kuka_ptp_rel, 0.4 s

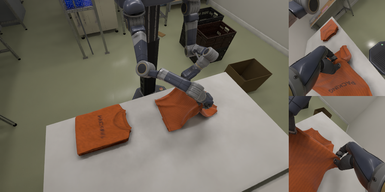R joints 11 63 -51 43 77 -76 -64, 612 -36 996, 0 0 -100, 13 99 0, 1, tips 16 44 122, 18 61 126, 5 59 126, -13 53 122, -28 54 110. L joints -5 28 -15 91 45 -104 -62, 415 -5 997, 0 0 -100, 13 99 0, 2, tips 16 -42 123, 16 -60 126, 4 -57 126, -13 -53 122, -28 -53 110. Torso joints 697. Base. Camera 868 -557 1748, -52 26 -81, 47 88 -1

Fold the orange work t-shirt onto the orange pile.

R: PTP_REL {A1 -1.57, A2 2.78, A3 0.82, A4 2.43, A5 -0.40, A6 -2.19, A7 5.05}
R: GRIP(0.0)
L: PTP_REL {A1 2.00, A2 2.81, A3 1.63, A4 3.79, A5 2.59, A6 -6.68, A7 2.39}
L: GRIP(0.0)
